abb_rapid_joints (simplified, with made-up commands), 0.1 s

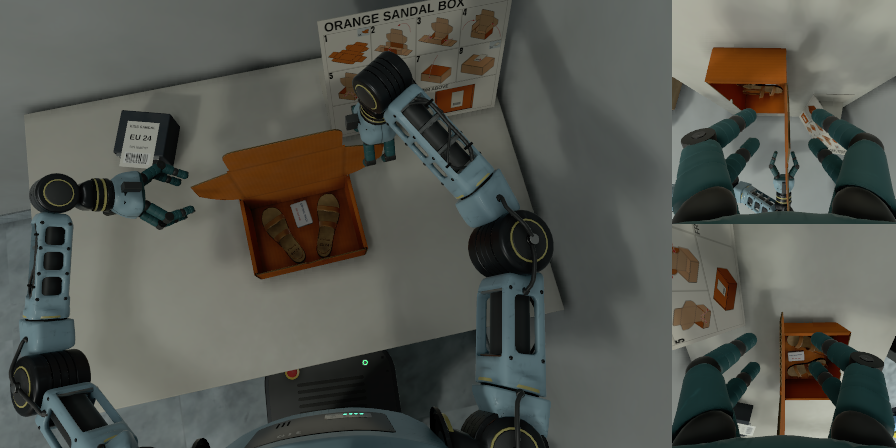R joints 85 21 -71 60 77 -102 -149, 596 -151 264, 0 0 -100, -99 -11 0, 56, tips 19 -36 131, 19 36 132, -19 37 131, -19 -36 131. L joints 44 47 -33 74 104 -85 -164, 551 234 211, 8 -77 -64, 99 11 0, 56, tips 19 36 131, 19 -36 131, -19 -36 131, -19 36 131. Torso joints 720. Base. Camera 251 -39 1118, 22 -3 -98, -13 -99 0
T_ROB_R: MoveAbsJ [84.6,20.8,-71.4,59.7,76.9,-101.5,-149.4], v10, fine, tool0;
T_ROB_R: g_MoveTo 55.9;
T_ROB_R: Set_thumb [18.6,-35.9,131.1];
T_ROB_R: Set_index [18.6,36.2,131.5];
T_ROB_R: Set_middle [-18.6,36.6,131.3];
T_ROB_R: Set_ring [-18.6,-36.0,131.3];
T_ROB_L: MoveAbsJ [44.2,46.7,-32.5,73.5,104.1,-84.6,-163.7], v10, fine, tool0;
T_ROB_L: g_MoveTo 56.5;
T_ROB_L: Set_thumb [19.0,36.2,130.6];
T_ROB_L: Set_index [18.6,-36.4,130.5];
T_ROB_L: Set_middle [-18.6,-36.1,130.8];
T_ROB_L: Set_ring [-18.6,36.4,130.7];
Set_torso [720.0];
Set_base [0.0,0.0,0.0];

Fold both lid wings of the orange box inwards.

T_ROB_R: MoveAbsJ [84.6,20.6,-71.4,59.4,76.9,-101.5,-149.6], v20, fine, tool0;
T_ROB_R: g_MoveTo 56.1;
T_ROB_R: Set_thumb [18.6,-35.7,131.1];
T_ROB_R: Set_index [18.6,35.8,131.5];
T_ROB_R: Set_middle [-18.6,36.4,131.3];
T_ROB_R: Set_ring [-18.6,-35.6,131.3];
T_ROB_L: MoveAbsJ [44.1,46.3,-32.8,73.7,103.4,-83.9,-163.7], v50, fine, tool0;
T_ROB_L: g_MoveTo 57.1;
T_ROB_L: Set_thumb [19.0,36.9,130.5];
T_ROB_L: Set_index [18.6,-36.6,130.5];
T_ROB_L: Set_middle [-18.6,-35.8,130.8];
T_ROB_L: Set_ring [-18.6,36.1,130.6];
